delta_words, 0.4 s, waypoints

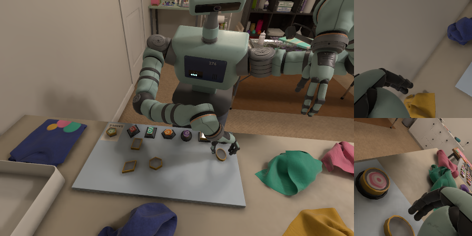R 177 519 414, 0 100 0, 100 0 6, 48, tips 13 9 104, 18 70 105, 3 69 105. L 320 255 370, 0 100 0, 28 0 96, 81, tips 13 10 103, 18 -89 104, 3 -90 105. Base. Camera 560, 2 66 75, 100 -2 0

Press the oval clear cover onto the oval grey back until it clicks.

R down 12 tipaway 0 close 1t500500500i500500500m500500500 L right 0 B500500500
